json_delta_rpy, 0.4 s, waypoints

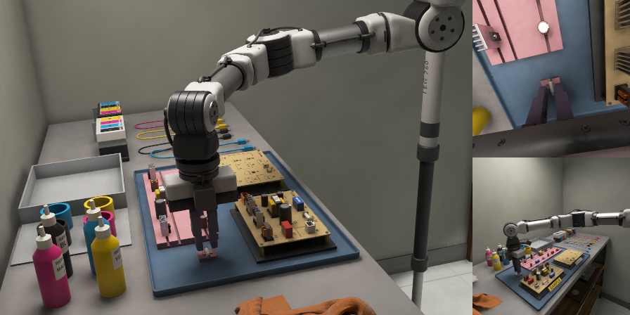R 826 240 38, 0 -1 -100, -100 6 0, 13. Base. Camera 980 1039 490, -25 -90 -36, -95 29 -7

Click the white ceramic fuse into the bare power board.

{"arm": {"position": {"x": -0.4, "y": -0.3, "z": -10.3}, "rotation": {"roll": 0.0, "pitch": 0.0, "yaw": -0.5}}, "base": {"forward": -0.1, "left": -0.1, "turn_left": 0.0}}
